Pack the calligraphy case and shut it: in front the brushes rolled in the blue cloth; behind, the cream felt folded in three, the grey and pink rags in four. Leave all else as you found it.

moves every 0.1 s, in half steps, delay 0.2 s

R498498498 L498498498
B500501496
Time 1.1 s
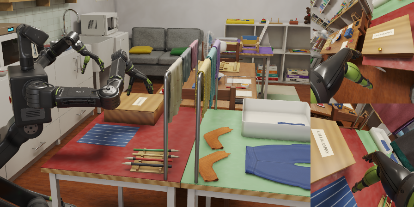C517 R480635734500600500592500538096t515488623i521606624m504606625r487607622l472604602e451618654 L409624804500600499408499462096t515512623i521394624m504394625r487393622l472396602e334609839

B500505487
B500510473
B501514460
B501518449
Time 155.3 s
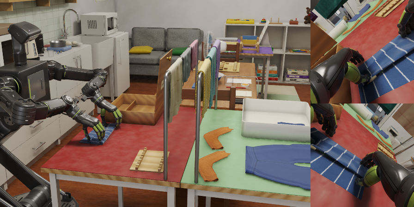C517 R428679690516599505598485488050t515514624i521580625m504579626r487579622l473582609e368624620 L441681732511599489406514531050t515486624i521421625m504420625r487420622l472418609e416636822

hold
Rm499501500
hold
hold
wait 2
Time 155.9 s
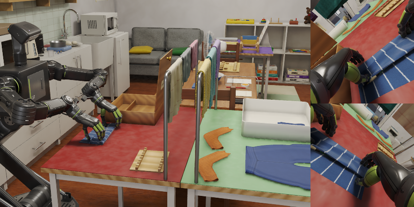C517 R428680690516599505598485488050t515514624i521580625m504580625r487579622l473582609e368624620 L441681732511599489406514530050t515486624i521421625m504420625r487420622l472418609e416636822

hold
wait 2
Rm501500500
hold
hold
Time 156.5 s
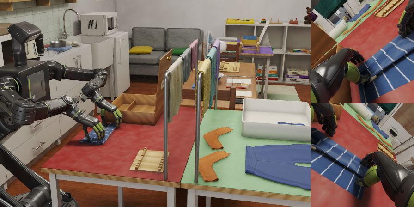C517 R428680690516599505598485488050t515514624i521580625m504580625r487579622l473582609e368624620 L441681732511599489406514531050t515486624i521421625m504420625r487420622l472418609e416636822

hold
hold
hold
hold
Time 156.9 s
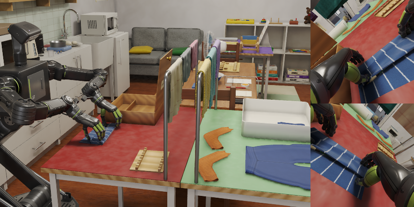C517 R428680690516599505598485487050t515514624i521580625m504579625r487579622l473582609e368624620 L441681732511599489406514531050t515486624i521421625m504420625r487420622l472418609e416636822

hold
Rm499500500
hold
hold
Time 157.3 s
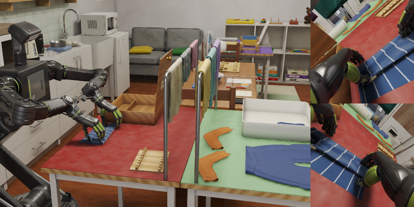C517 R428680690516599505598485487050t515514624i521580625m504579625r487579622l473582609e368624620 L441681732511599489406514531050t515486624i521421625m504420625r487420622l472418609e416636822

hold
hold
hold
hold
